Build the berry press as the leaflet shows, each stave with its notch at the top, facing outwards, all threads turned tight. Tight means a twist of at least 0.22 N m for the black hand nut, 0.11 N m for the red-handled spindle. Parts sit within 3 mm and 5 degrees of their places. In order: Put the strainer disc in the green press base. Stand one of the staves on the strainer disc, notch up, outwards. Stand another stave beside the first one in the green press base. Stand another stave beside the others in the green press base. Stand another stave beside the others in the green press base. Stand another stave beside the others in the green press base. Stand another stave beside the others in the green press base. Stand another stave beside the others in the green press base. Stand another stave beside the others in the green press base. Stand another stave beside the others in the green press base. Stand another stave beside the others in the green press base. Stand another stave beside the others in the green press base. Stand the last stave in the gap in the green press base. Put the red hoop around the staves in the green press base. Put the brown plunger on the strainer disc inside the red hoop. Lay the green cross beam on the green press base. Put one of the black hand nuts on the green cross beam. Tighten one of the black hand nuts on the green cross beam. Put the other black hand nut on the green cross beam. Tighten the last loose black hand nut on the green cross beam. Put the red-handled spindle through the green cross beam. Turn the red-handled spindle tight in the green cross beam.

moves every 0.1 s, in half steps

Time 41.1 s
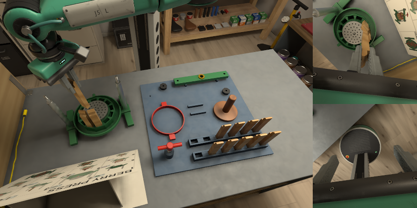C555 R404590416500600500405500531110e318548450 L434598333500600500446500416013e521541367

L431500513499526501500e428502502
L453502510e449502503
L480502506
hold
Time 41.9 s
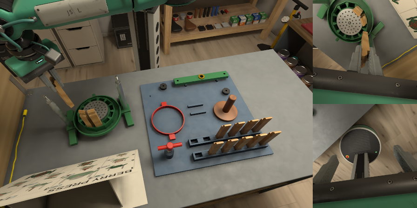C555 R404590417500600500405500531110e318548450 L423599335500600500437500423013e511541368

L506544503499502501500e499520496
L507570501e499532496
L506586500499500501500e497546497
L504594501e493554499
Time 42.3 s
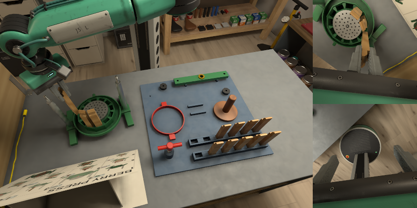C555 R404590417500600500405500531110e318547450 L423613334500600499436499423013e511548367

L501586501e493548501
L501566504e490540501
L503548503e490528501
L501534501
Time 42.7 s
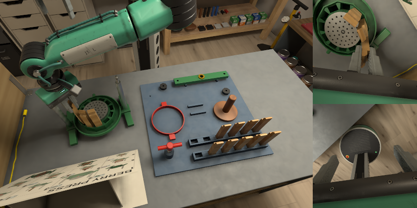C555 R404590416500600500405500531110e318547450 L423629334500600499436499423013e510556367

L503534503
L501532501
L503528500
L501516501
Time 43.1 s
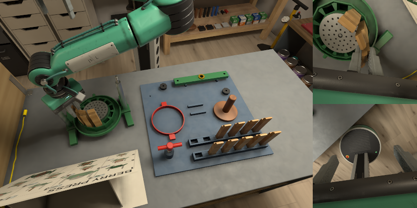C555 R404590417500600500405500531110e318547450 L423636334500600499436499423013e509560368

hold
hold
L503498503500500500513
hold
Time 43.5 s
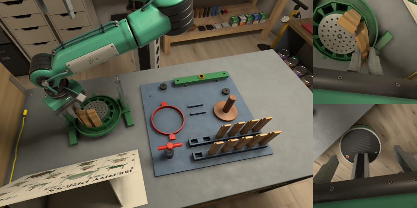C555 R404590417500600500405500531110e318547450 L423636334500600499436499423013e509560368

hold
L501498501
L501486501
L501466501
